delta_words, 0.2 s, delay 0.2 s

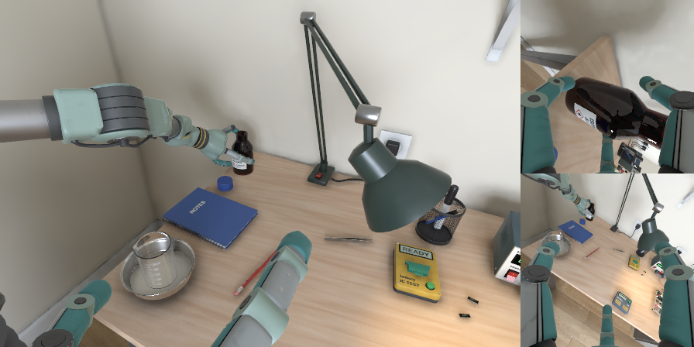R -35 192 101, 19 44 88, 96 11 -26, 142, tips 0 -82 147, 71 41 147, -71 41 147. L -66 488 841, 66 58 48, 12 -71 70, 103, tips 0 60 146, 52 -30 146, -52 -29 146. Camera 551, 0 56 83, 100 0 0

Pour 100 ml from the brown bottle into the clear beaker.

R right 0 tipaway 0 L down 1 tipaway 0 close 12t500494500i495503500m505503500
